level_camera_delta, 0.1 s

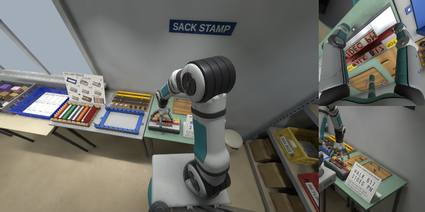R 22 726 467, 0 100 0, 16 0 99, 155, tips 0 -87 148, 84 -27 148, 50 69 148, -50 69 148, -87 -28 146. Base. Camera 851, 0 78 62, 100 0 0

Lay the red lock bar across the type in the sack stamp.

R500500500500500500503t500497499i501500499m503504499r497504499l502501501 B500500500
